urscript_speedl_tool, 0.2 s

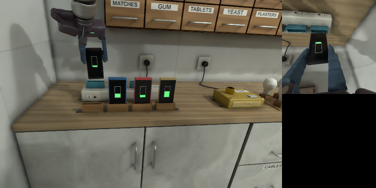R -237 145 723, -21 82 53, -92 1 -38, 74. Camera 1206, 2 38 92, 100 -5 0

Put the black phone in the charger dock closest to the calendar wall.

speedl(in_tool([-0.001, 0.000, 0.002, -0.02, 0.01, 0.01]), a=5)
rq_move(127)
